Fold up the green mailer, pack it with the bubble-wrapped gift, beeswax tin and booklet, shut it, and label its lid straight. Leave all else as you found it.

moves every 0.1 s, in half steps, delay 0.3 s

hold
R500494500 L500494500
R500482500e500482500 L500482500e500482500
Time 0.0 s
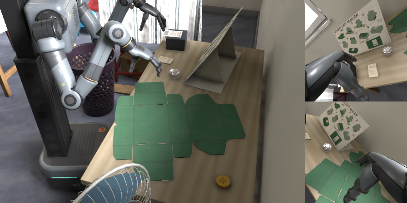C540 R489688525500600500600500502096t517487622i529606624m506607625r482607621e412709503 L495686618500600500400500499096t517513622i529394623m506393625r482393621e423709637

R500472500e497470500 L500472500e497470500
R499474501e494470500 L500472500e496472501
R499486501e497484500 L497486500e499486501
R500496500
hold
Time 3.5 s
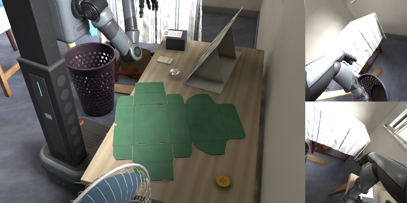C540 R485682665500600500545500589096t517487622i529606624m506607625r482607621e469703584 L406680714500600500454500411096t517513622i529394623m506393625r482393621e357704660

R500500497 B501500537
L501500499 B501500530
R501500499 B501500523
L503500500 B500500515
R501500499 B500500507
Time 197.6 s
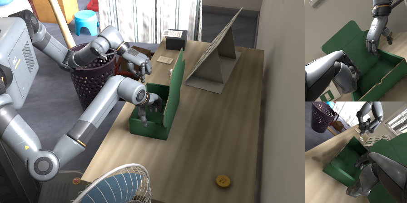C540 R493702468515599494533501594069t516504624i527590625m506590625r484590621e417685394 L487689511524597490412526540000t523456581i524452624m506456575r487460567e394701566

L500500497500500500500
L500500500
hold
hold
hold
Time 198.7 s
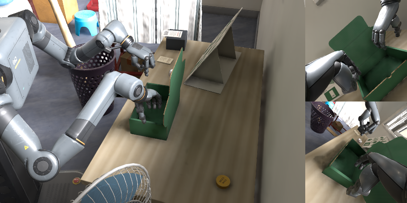C540 R492699468516598494533500594069t516504624i527590625m506590625r484590621e417685393 L490688519524597490412526540000t523456581i524452624m506456575r487460567e394700569

L530560549
L528558546499502499500
L518550530
L507540513500500500500
L501530504
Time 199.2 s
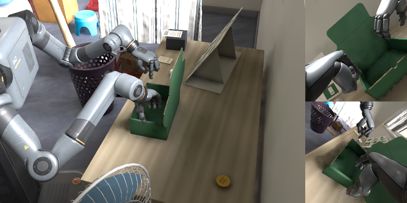C540 R493699468516598494533500594069t516504624i527590625m506590625r484590621e417685393 L496699527523597489412526541000t523456581i524452624m506456575r487460567e391700571

L500524500
R499500501
L499504499
hold
L500504500
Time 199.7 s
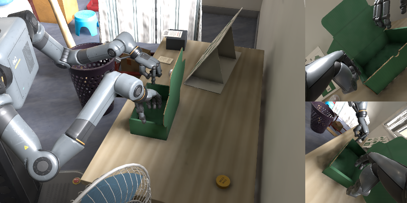C540 R492699468516598494533500594069t516504624i527590625m506590625r484590621e417685393 L497708529524596489413526541000t523456581i523453624m506456575r487460567e387701572

Li500501500
hold
L500506500
L500516500
L500526500
L499538501i500501500
L499548501
L500554503
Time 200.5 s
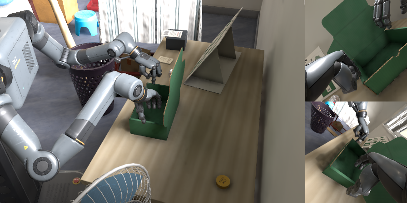C540 R492699468516598494533500594069t516504624i527590625m506590625r484590621e417685393 L497708529525596489413527541000t523456581i523453624m506456575r487460567e387702571

L501554501
L501542501i500501500
L503528500i500501500
R508504500 L504514499
L503504500i500502499
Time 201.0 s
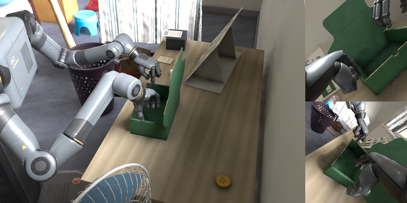C540 R491698468517598494533500594069t516504624i527590625m506590625r484590621e417685393 L497708529528595488414530541000t523456581i524452624m506456575r487460567e385702571

L500502500
L499502501
Li500499500
hold
R497502494500502500500 L500498500
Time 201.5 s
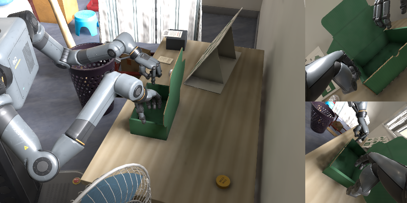C540 R492699468516598494533500594069t516504624i527590625m506590625r484590621e417685393 L497708529524596489413527541000t523456581i523453624m506456575r487460567e387702572

R486508463503514500500 L501472501
R471516427504528501500 L503446503499496501500
R465518409504534501500 L505452511500484503500
R468518409506536500500e417520460 L510478521501472507500
R477518416504536501500e424518470 L515494530500466508500
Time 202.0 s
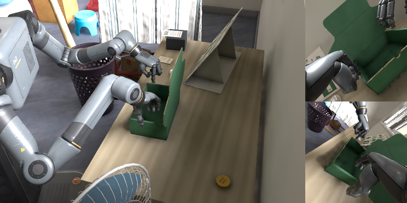C540 R490700462516599494540499592069t516504624i527590625m506590625r484590621e414686391 L498704530523597489412526541000t523457581i523453624m506456575r487460567e388701572

R489516422503534503500 L519500534500464508500
R504514429503534500500 L521502539500464508500
R518512435503536500500 L521500541500464508500
R536508440504536501500 L525498548501464507500
R553506449504534501500 L529500556501466507500
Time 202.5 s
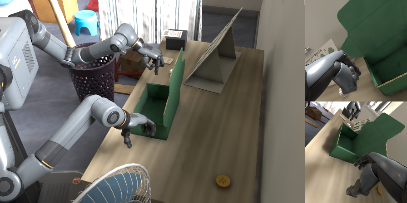C540 R484704441513599494566496575069t516504624i527590625m506590625r484590621e393690380 L501699536520598494404520518000t523457581i523453624m506456575r487460567e394700570

R569504456504534501500 L530500563500466508500
R580502462503534500500 L533500568498466507500
R585500465503534500500 L534500570500466506500
R590500466504536499500 L534500573501464507500
R591498468504536499500 L536500574501464507500
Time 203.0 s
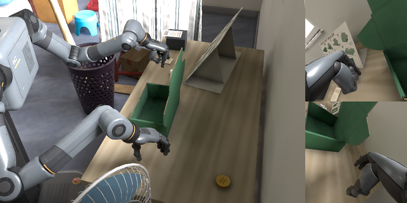C540 R498706424509599495589494546069t516504624i527590625m506590625r484590621e394691381 L508699553512599500402512481000t523457581i523453624m506456575r487460567e401697567

R591494470503534500500 L533500568501468507500
R592490475503534500500 L521500541500480506500
R592486475504536499500 L505498514
R591478479504536499500
R589474483504534499500
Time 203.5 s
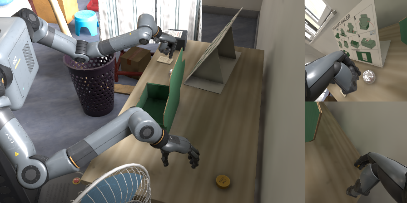C540 R520706416507600496598494517069t516504624i527590625m506590625r484590621e411687390 L517699570505600502412506453000t523457581i523453624m506456575r487460567e411689567

R589482489504534499500
R585498493503532500500
R555532497501520499500
R524558499499508499500
R504546499
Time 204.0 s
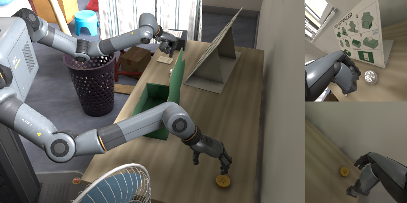C540 R545702410505600499598495483069t516504624i527590625m506590625r484590621e431675404 L518699572504600502413505451000t523457581i523453624m506456575r487460567e412688567

hold
R499502499500500497500 L500500497
R501500501 L500500500
hold
hold
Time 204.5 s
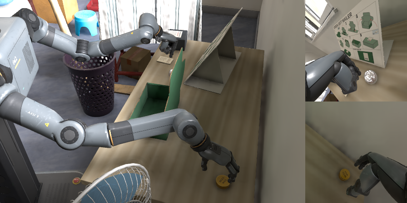C540 R552710409505600499596495474069t516504624i527590625m506590625r484590621e437670412 L518699572504600502413505451000t523457581i523453624m506456575r487460567e412689567

hold
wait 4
L499498501 B503500500
B511500500
B517500500
B514500500
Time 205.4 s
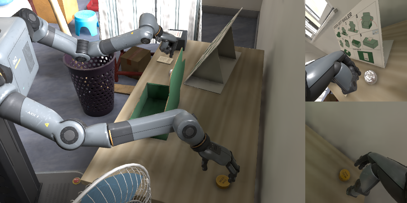C540 R553710409505600499596494474069t516504624i527590625m506590625r484590621e437670412 L518699572504600502413505451000t523457581i523453624m506456575r487460567e412688567

hold
hold
hold
hold
hold
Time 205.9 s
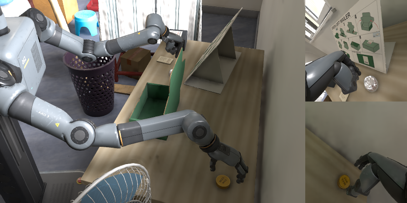C540 R560711410505600499596495474069t516504624i527590625m506590625r484590621e442670412 L525700573504600502413504451000t523457581i523453624m506456575r487460567e418688567

hold
hold
hold
Li500499501
Lt500499505i501492503m500500503
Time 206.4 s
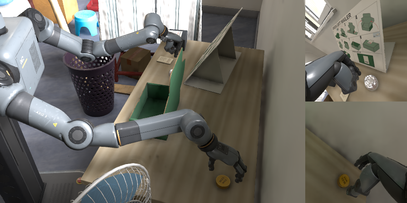C540 R559711410505600499596495474069t516504624i527590625m506590625r484590621e442670412 L524699573504600502413505451000t523457581i523453624m506456575r487460567e418688567

Lt498505525i502475505m500499518r500501511
Lt496528541i504455503m500480540r500490537
Lt494552535i504456499m500450544r498462552
Lt496549519i503465495m500440531r495436541
Lt498533502i502480495m500455510r495443518
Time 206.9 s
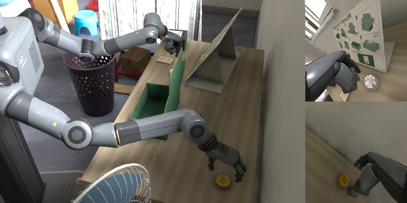C540 R558710410505600499596495474069t516504624i527590625m506590625r484590621e442670412 L523699573504600502413505451000t523456588i524444626m506457580r487460569e418688567

Lt499514498m500478500r498472503
Lr499489498
Lt500503499r499495499
hold
L500506500t500498501i500502501m500504500r500503500
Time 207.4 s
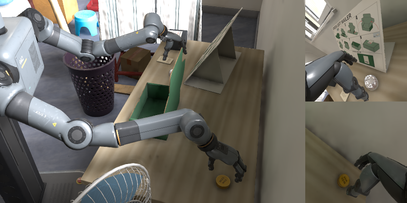C540 R558710410505600499596495474069t516504624i527590625m506590625r484590621e442670412 L523699573504600502413505451096t517511622i529396624m506394625r483398622e418688567

L500532500t500492501i499508500m500510500r501510500
L500560497t500493502i500505501m500501500r501506500
L500570497t500486503i500501501m500500501
L501566499t500499501i500499500m500503500r500502500
L500558497t500499500i500503500m500505500r500504500
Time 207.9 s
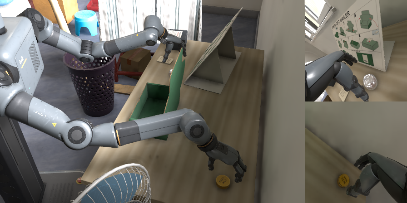C540 R558710410505600499596494474069t516504624i527590625m506590625r484590621e442670412 L523704573504600502413505451092t517509623i528402625m506399624r483401621e417689567

L500548497t500503499
L500540500i500503499m500504500
L500536500t500499500i500500499m500501500
L500532500t500489502i500505501m500504500
L499528501t500499500i500500501m500501500
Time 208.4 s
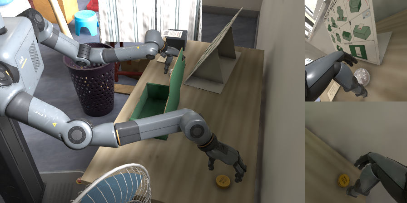C540 R558710410505600499596494474069t516504624i527590625m506590625r484590621e442670412 L524720572504600502413505451084t517504624i528404625m506402625r483405621e413694565

L500516500t500497500i500504500m500502500
Lt500490501i500507500m500503500
Lt501480501i499512500m500506500
Lt500504499i500496500m500499500
Lt500510498i500498499m500502500r500503500
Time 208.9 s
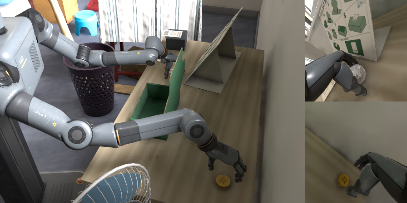C540 R558710410505600499596494474069t516504624i527590625m506590625r484590621e442670412 L524727572504600502413505451076t517500625i528408625m506405625r483405621e411695564

Lt499510498i500500499m500505500r500505500
Li500501499m500505500
Lt500498499i500504500m500505500r500505500
Lt500497500i500505500m500505500r500505500
Lt500496500m500505500r500505500
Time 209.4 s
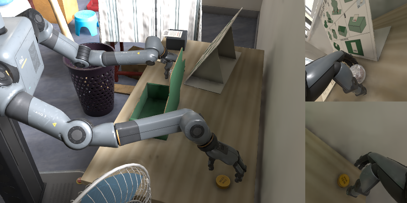C540 R558710410505600499596494474069t516504624i527590625m506590625r484590621e442670412 L524727572504600502413505451070t517498624i527413625m506411625r483409621e411695564

Lt500495500i500505500m500505500r500505500
Li500505500m500505500r500505500
Lt500496500i500505500m500505500r500505500
Lt500495500i500505500m500505500r500505500
Lt500495500i500505500m500505500r500505500
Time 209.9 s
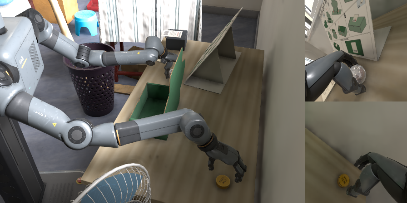C540 R558710410505600499596494474069t516504624i527590625m506590625r484590621e442670412 L524727572504600502413505451058t517493624i527419625m506418625r484416621e411695564

Lt500499500i500501500m500501500r501507500
Lt500493500i500503500m500501500r501506500
Lt501488499i500505499m500502499
Lt501485499i500506499m500504499
Lt501485499i499509499m500506499r500501500
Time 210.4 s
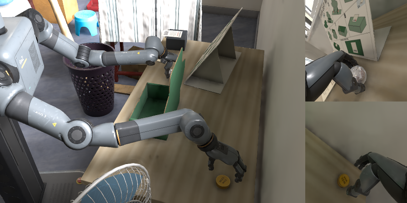C540 R558710410505600499596494474069t516504624i527590625m506590625r484590621e442670412 L524727572504600502413505451053t517492624i526423625m506422625r485424621e412695564

Lm500507499r500503500
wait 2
L500476500
L500450500
L500424500
L497408497501500499500
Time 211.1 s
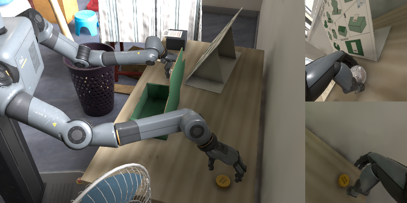C540 R558710410505600499596494474069t516504624i527590625m506590625r484590621e442670412 L524726572504600502413505451050t517490624i526423625m506422625r485430621e411695564

L495402486501504496500e514482512
L489412469502508493500e508490509
L480436439503514489500
L470464415507520485500
L466484402507524482500
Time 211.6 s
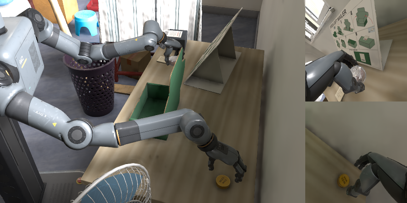C540 R558710410505600499596495474069t516504624i527590625m506590625r484590621e442670412 L523704570507600503412508452050t517490624i526423625m506422625r485430621e415692566

L465498398506524480500
L465502398506524483500
L466502399504524487500e469520491
L466502399503526492500
L466502399504526496500
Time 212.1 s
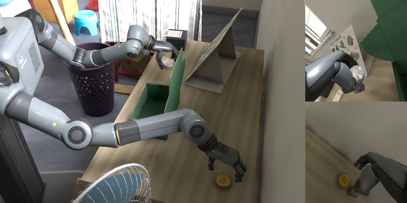C540 R558710410505600499596495474069t516504624i527590625m506590625r484590621e442670412 L515697545524597506407525471050t517490624i526423625m506422625r485430621e407698564

L468502398504524501500
L471500398501524507500
L471498398500524511500
L469500399500526517500
L470500401500526520500
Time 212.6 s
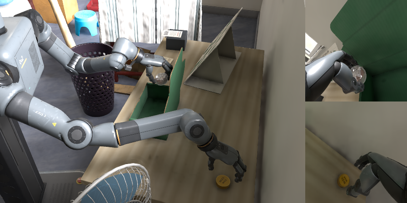C540 R558710410505600499596494474069t516504624i527590625m506590625r484590621e442670412 L506697517530595503405530495050t517490624i526423625m506422625r485430621e402702559

L472498399501524521500e547478474
L472498396501524521500e557466484
L473498406501522521500e557460490
L483498445500514514500e537472495
L495498483
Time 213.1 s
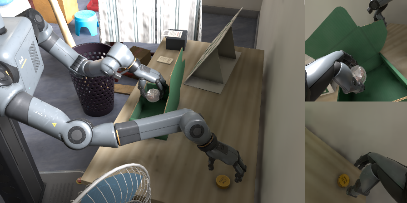C540 R558710410505600499596494474069t516504624i527590625m506590625r484590621e442670412 L496697489514599499403514518050t517490624i526423625m506422625r485430621e411700550

hold
hold
hold
hold
R500520500 L503526500
